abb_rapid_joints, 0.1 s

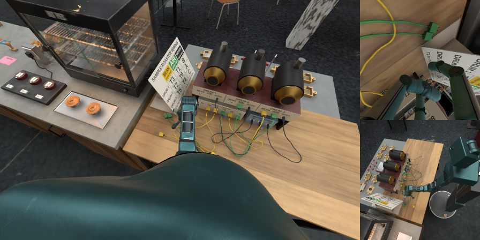R joints -16 20 79 0 -99 -17, 559 166 88, 54 35 -76, 63 43 65, 42, tips 0 30 107, 26 15 153, -25 15 153. Torso joints 834. Base. Head 19 60. Camera 93 22 852, 47 16 -87, 33 -94 0
MoveAbsJ [-16.1,20.3,79.4,-0.4,-99.3,-17.5], vmax, fine, tool0;
g_MoveTo 42.4;
Set_thumb [0.0,29.8,106.6];
Set_index [25.6,14.8,152.7];
Set_middle [-25.3,14.6,152.7];
Set_torso [834.0];
Set_base [0.0,0.0,0.0];
Set_head [19.1,60.3];

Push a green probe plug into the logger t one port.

MoveAbsJ [-19.5,19.5,76.1,-0.3,-95.3,-20.5], vmax, fine, tool0;
g_MoveTo 42.1;
Set_index [26.3,15.3,152.3];
Set_middle [-26.1,14.9,152.1];
